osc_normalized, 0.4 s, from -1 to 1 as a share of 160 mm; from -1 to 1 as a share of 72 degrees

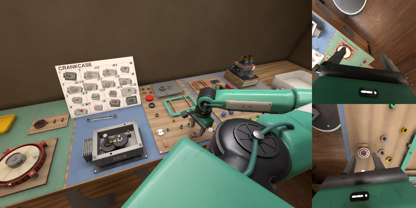R 230 -516 37, 0 0 -100, 93 -36 0, 52. L 465 315 428, 0 0 -100, 0 100 0, 110. Base. Head -49 42. Camera 107 -63 599, 49 -55 -67, -75 -66 0

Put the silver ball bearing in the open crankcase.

[0.012, 0.034, -0.134, 0.005, -0.004, 0.000, 0.06, 0.000, 0.000, 0.000, 0.000, 0.000, 0.000, -1.00, 0.000, 0.000, 0.000, 0.000, 0.000]
